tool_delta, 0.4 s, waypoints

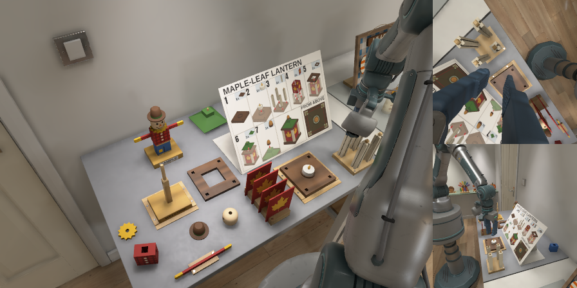R 394 652 657, 0 100 1, -39 1 -92, 31. Base. Camera 852, 0 73 68, 100 1 0

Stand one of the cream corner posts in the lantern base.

R572435505500500561500 B500500500
